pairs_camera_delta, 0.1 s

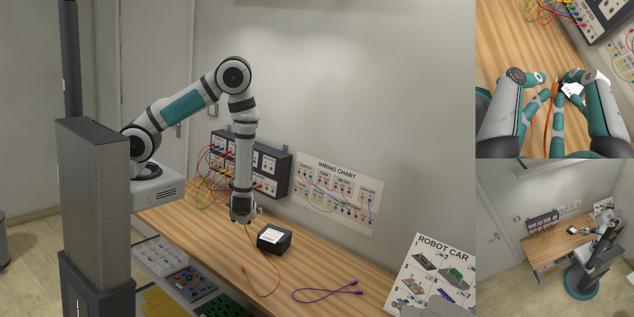R 21 214 1484, 3 29 96, 87 47 -17, 39, tips 0 -36 147, 35 -11 147, 22 29 147, 5 8 144, -10 -9 146. Base. Camera 1688, 9 -94 -34

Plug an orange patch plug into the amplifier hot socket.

position x=-11 y=-36 z=+29 rotation rx=+2.2 ry=+4.1 rz=+1.1 grip=-4 thumb thumb_x=+0 thumb_y=+0 thumb_z=+0 index index_x=+0 index_y=+0 index_z=+0 middle middle_x=+0 middle_y=+0 middle_z=+0 ring ring_x=-7 ring_y=-10 ring_z=-2 little little_x=+10 little_y=+11 little_z=-7 | base forward=+0 left=+0 turn_left=+0.0
